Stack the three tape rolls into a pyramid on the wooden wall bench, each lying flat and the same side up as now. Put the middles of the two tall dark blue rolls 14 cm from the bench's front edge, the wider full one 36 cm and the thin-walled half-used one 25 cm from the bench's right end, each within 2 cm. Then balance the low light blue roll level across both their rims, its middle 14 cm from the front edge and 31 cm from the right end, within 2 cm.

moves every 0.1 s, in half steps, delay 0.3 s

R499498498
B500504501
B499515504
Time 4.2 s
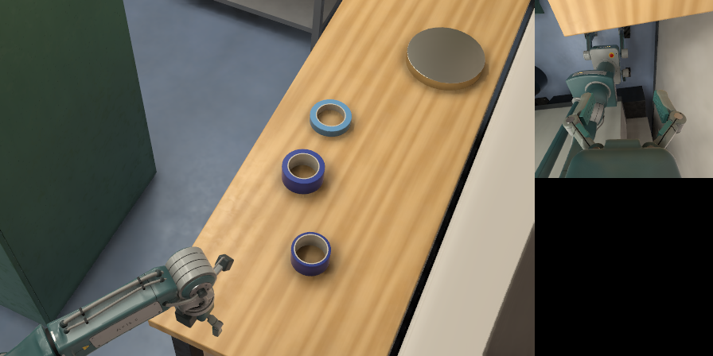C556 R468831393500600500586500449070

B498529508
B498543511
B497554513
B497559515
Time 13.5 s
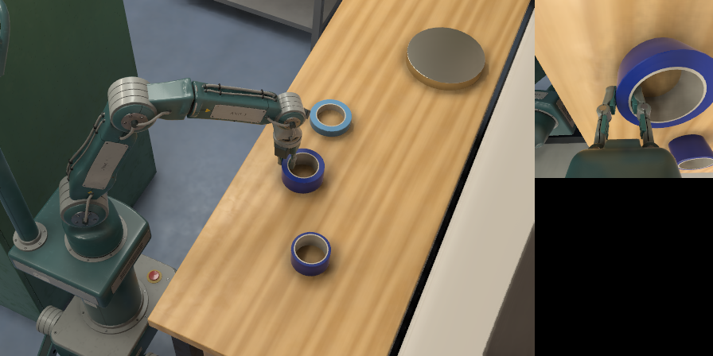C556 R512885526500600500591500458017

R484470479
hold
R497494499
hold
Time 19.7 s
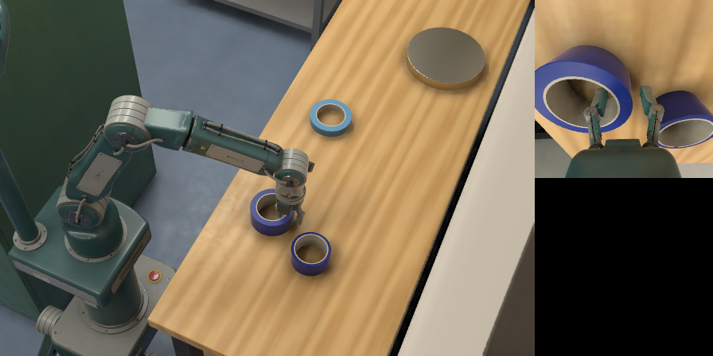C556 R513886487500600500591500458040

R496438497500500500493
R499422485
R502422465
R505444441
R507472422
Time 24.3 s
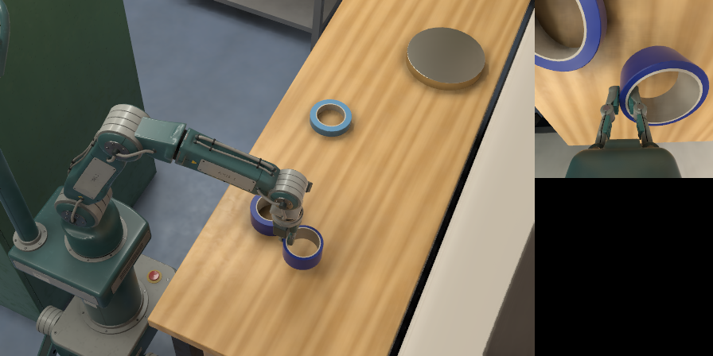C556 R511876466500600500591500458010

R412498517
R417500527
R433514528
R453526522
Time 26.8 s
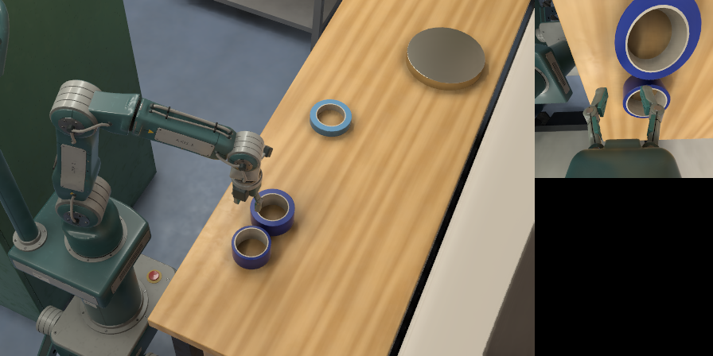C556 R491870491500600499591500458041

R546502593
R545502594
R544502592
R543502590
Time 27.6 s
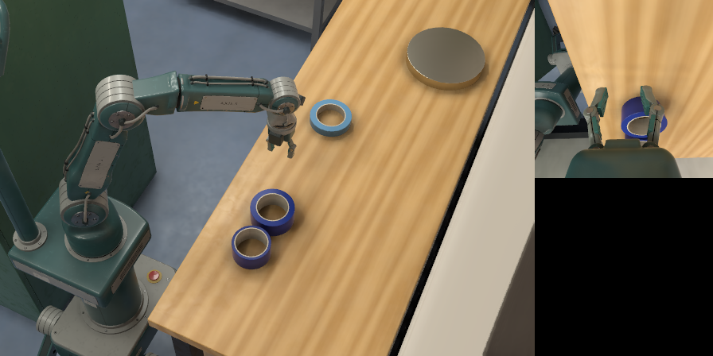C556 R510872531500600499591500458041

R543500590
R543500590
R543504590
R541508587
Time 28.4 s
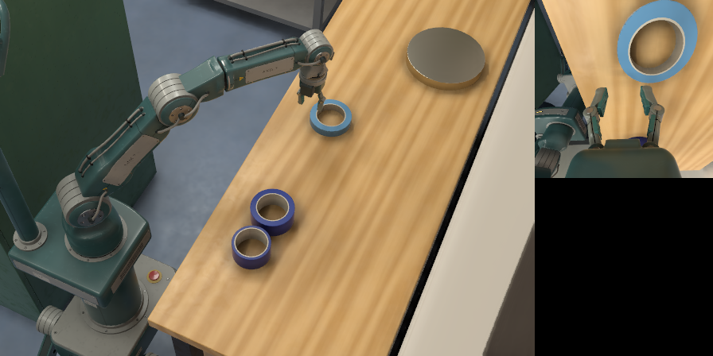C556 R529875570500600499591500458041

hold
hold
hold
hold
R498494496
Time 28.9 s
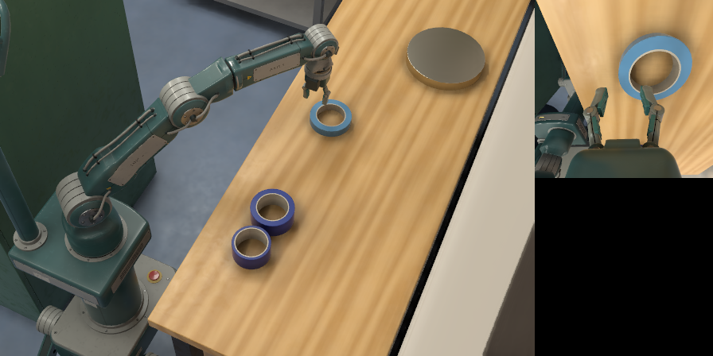C556 R531876573500600500591500458041

hold
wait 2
R496514497
R496534497
R496544497
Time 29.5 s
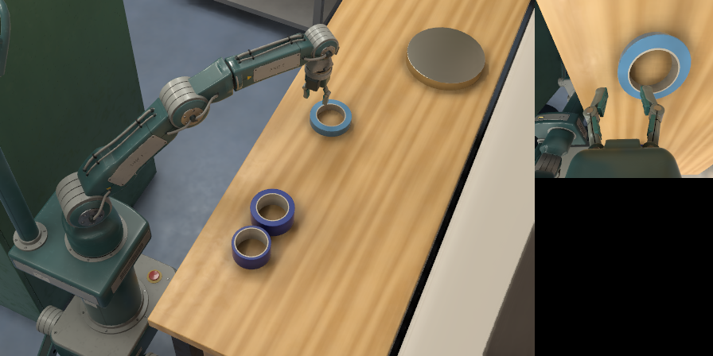C556 R531876573500600500591500458041

R497542499
R497534499
R497526499
R497512499
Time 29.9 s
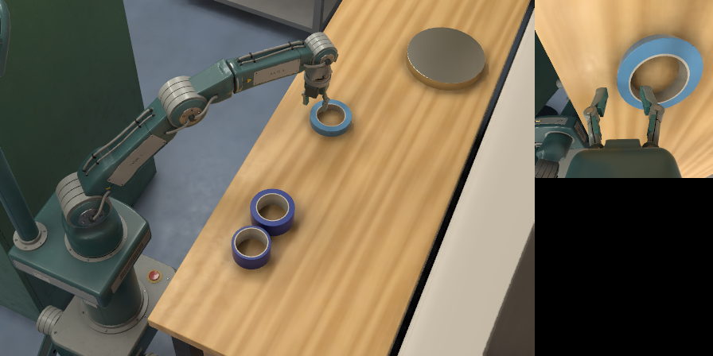C556 R531885573500600500591500458041

hold
hold
R497496499502500499460
hold
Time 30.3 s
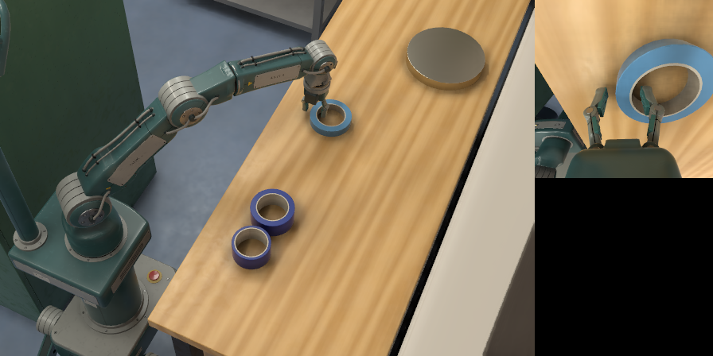C556 R531889573500600500591500458041

R496496497500500500500
hold
hold
hold
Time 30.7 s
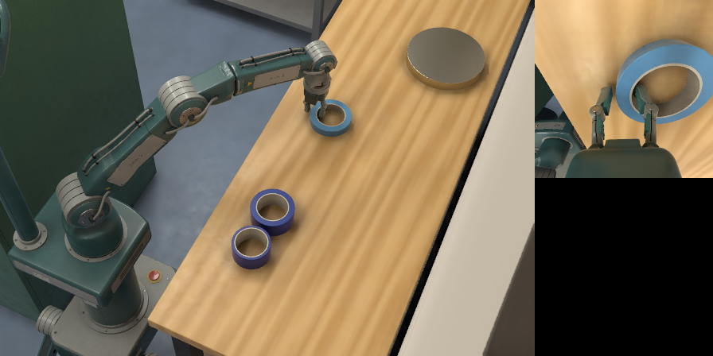C556 R531889573500600500591500458017

R497494499
R497478499
R495460496
R488450481
R484452470
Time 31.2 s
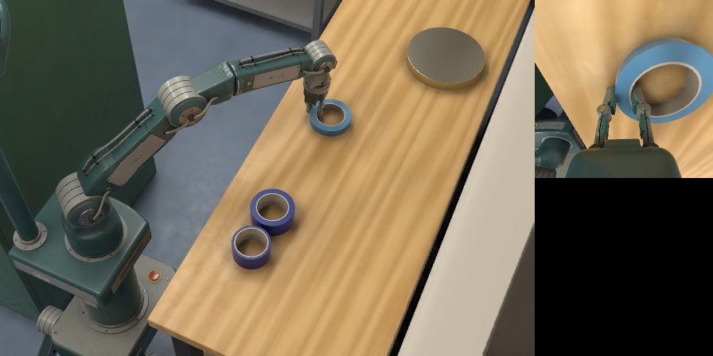C556 R531888573500600500591500458017

R488468477
hold
hold
R497496499
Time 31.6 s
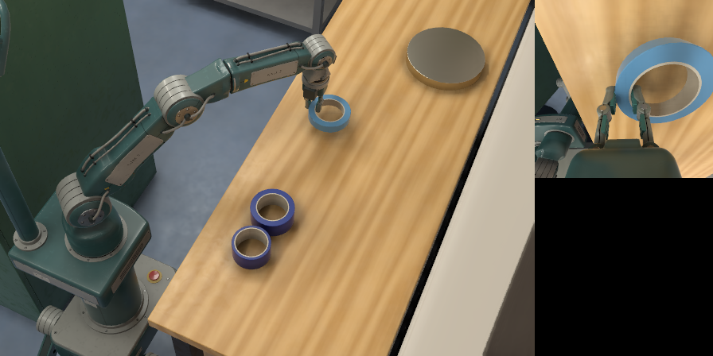C556 R529880569500600500591500458017

R495494494
R483490473
R470486448
R461484426
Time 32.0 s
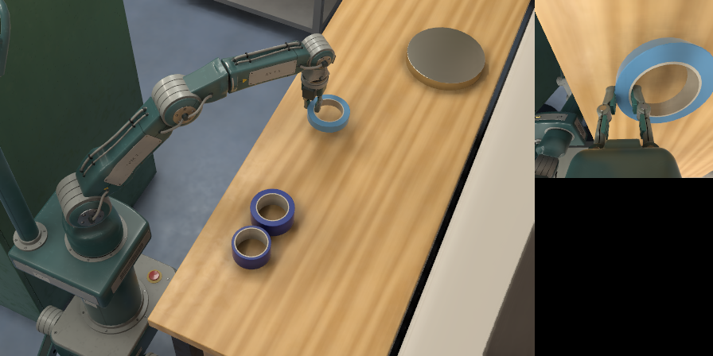C556 R529879568500600500591500458017

R455484413
R452484408
R451482406
R452482408497500499500
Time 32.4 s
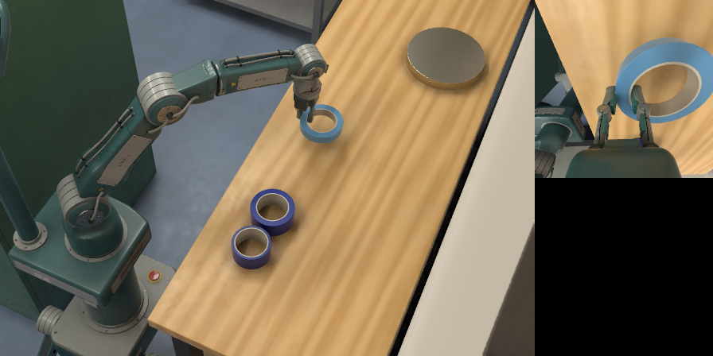C556 R523877556500600501591500458017

R451484406
R449484407
R450482404
R451482406
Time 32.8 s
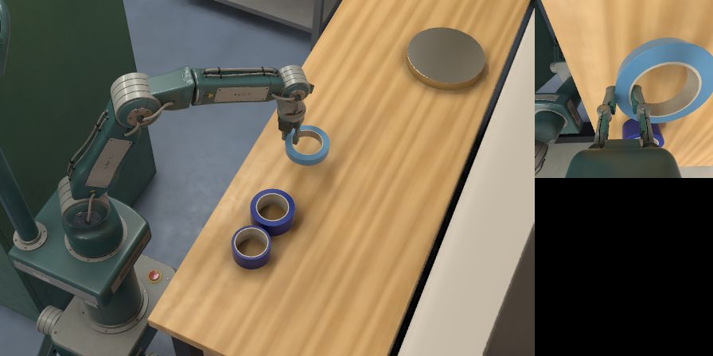C556 R511875534501600500591499458017

R451484406
R452484408
R453484405
R453484405
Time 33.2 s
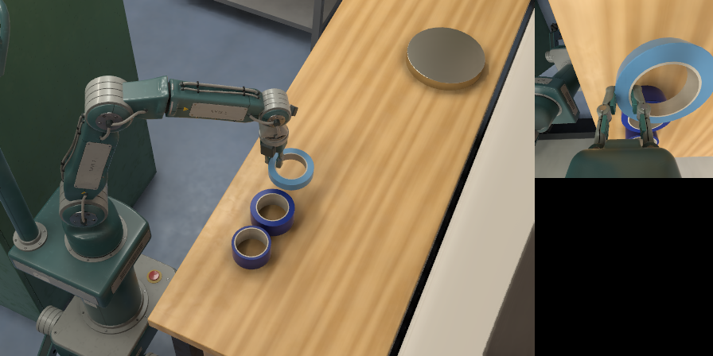C556 R501872513501600500591499458017

R453488410
R459500422
R467514436
R481526463
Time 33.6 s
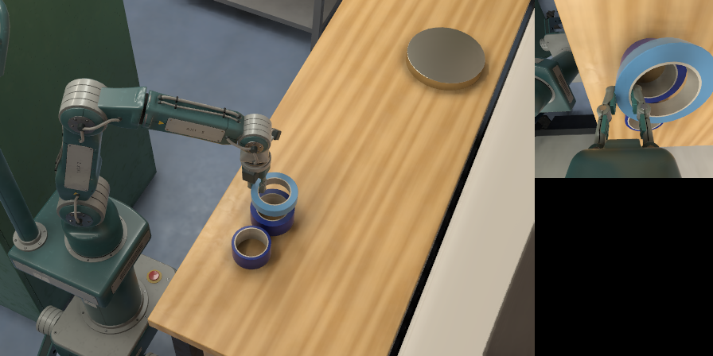C556 R492870496501600501591500458017

R492530484
R498522496
R500510500500500500525
R500502500
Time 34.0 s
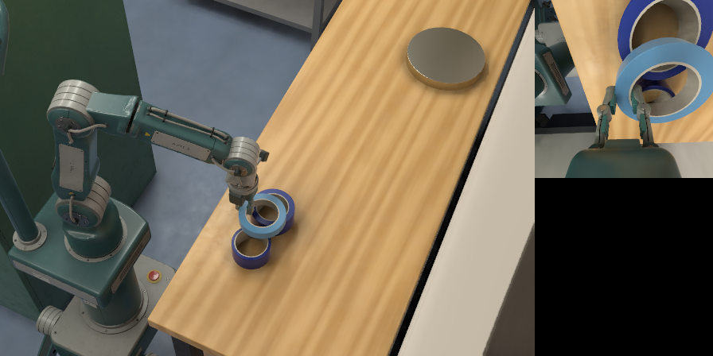C556 R486874485500600500591500458017

hold
R500498500
hold
hold
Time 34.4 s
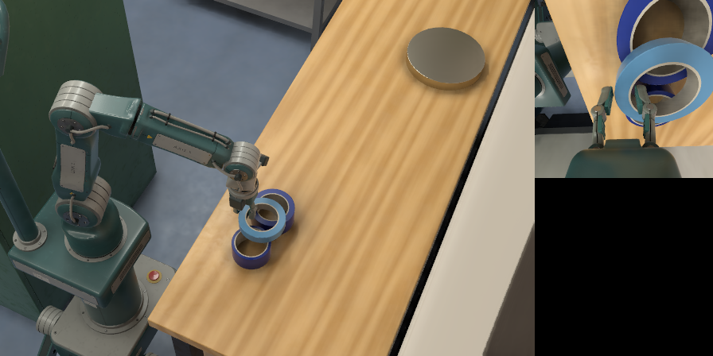C556 R486877484500600500591500458036

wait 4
R500498500
R501498502
hold
R498498501
hold
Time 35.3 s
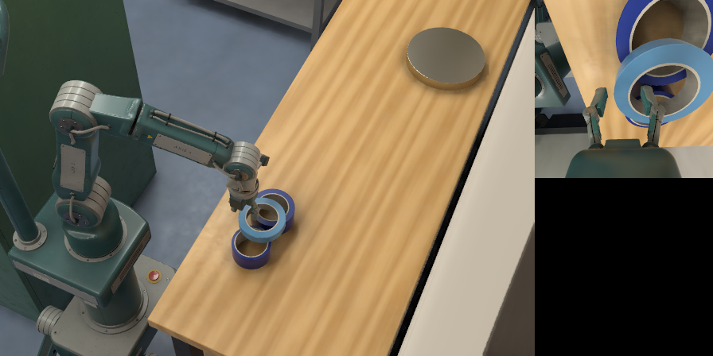C556 R487877484500600500591500458042

R497494499
R497472499
R497446499498500501528
R488426502
R473420505
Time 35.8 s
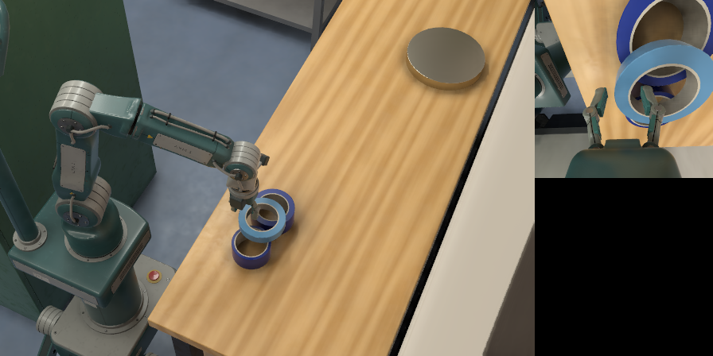C556 R487875485500600500591500458042

R456422507
R442432510
R442444510
R455458508
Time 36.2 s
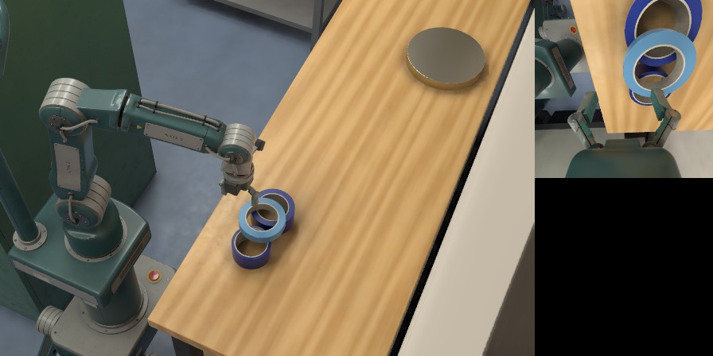C556 R481859485500600499591500458070

R475476504
hold
R500498500
R500498500
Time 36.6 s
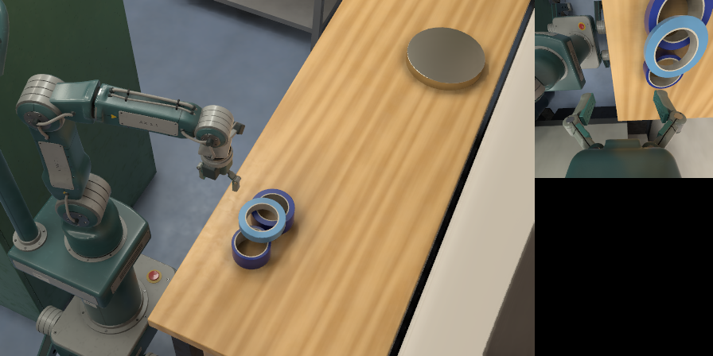C556 R472850487500600499591499458070

hold
hold
hold
hold
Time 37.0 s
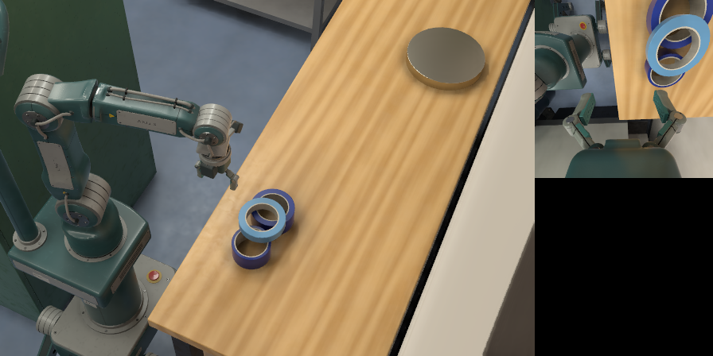C556 R472850487500600499591500458070

hold
hold
hold
hold
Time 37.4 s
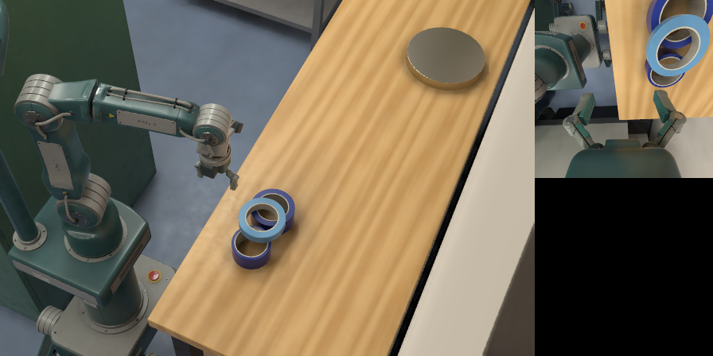C556 R472850487500600499591500458070

done
